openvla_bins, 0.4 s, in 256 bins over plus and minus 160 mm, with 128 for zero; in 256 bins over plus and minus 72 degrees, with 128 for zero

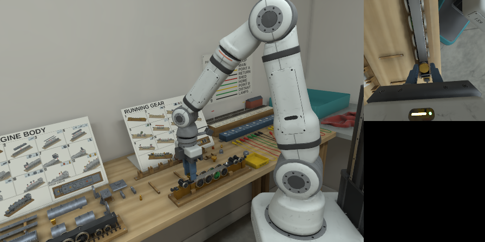R 30 192 844, 9 94 33, 49 24 -83, 31. Base. Camera 1403, -9 -94 -33

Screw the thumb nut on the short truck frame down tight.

128 128 128 120 42 99 71 128 128 128
